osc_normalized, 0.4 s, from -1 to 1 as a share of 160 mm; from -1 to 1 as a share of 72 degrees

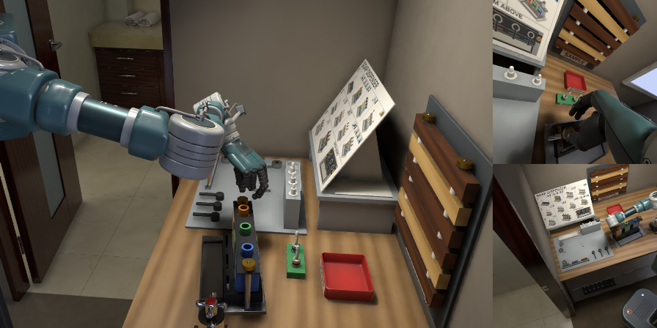R 566 -133 161, -1 0 -100, 52 -85 0, 26, tips 15 27 124, 24 67 125, 6 68 126, -10 40 66, -22 39 59. Base. Camera 125 -987 750, 40 79 -47, 90 -44 2

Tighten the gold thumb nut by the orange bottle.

[-0.043, 0.009, 0.003, 0.004, -0.005, 0.418, 0.17, -0.002, -0.011, -0.001, 0.000, 0.012, -0.002, 0.000, 0.012, -0.003, 0.000, 0.000, 0.000, 0.000, 0.000, 0.000, 0.000, 0.000, 0.000]
